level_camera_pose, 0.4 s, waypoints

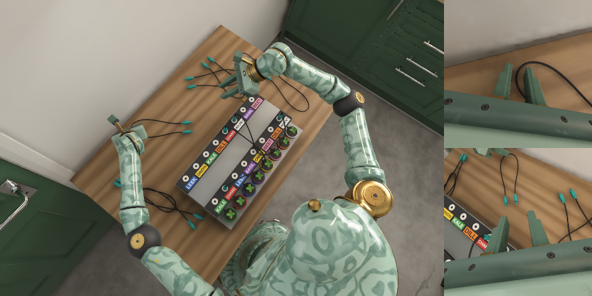R 48 832 485, -69 71 -9, -14 0 99, 30. L -296 1006 411, -25 77 59, 91 -2 42, 20. Base. Camera 1030, 5 95 32, 100 -5 0
R512708371431571491486500599030 L426752353475577559591498542020 B500500500

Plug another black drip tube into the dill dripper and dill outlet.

L426755353474577559591498542020
